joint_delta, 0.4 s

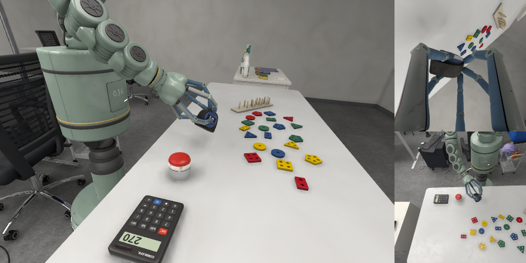R joints 19 18 36 25 22 11 -119, 535 -81 134, 63 54 -57, 63 7 77, 30, tips 0 -33 190, 20 -7 187, 6 8 183, -12 16 187, -31 -10 190. Torso joints 161. Camera 638 -682 365, -21 87 -45, 97 25 4

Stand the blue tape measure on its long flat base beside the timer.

R509587469444724643401485t500516495i487499496m499497499r504488496l525504492
